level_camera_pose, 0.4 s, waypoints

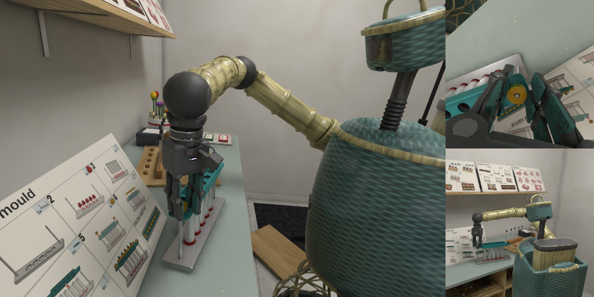R -59 298 439, 0 100 -1, -80 0 -60, 29. Base. Camera 474, 3 35 94, 100 -8 0
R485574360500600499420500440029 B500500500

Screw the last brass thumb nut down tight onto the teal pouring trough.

R482574359499600499402500521023
